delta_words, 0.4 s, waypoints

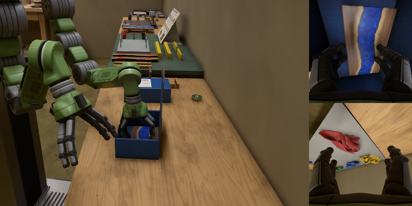R -146 409 604, 45 85 -28, 53 0 85, 126, tips 18 -74 147, 18 74 147, -18 74 147, -18 -74 147. L -37 577 941, 15 99 0, 99 -16 -3, 76, tips 18 46 146, 18 -46 147, -18 -46 147, -18 46 146. Base. Camera 603, 2 42 91, 100 -4 0

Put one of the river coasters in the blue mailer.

R away 1t500500500i500499500m500499500r500501500 L left 3 up 78 away 2 tipright 8 close 1t500497500i500503500m500503500r500497500 B500499500
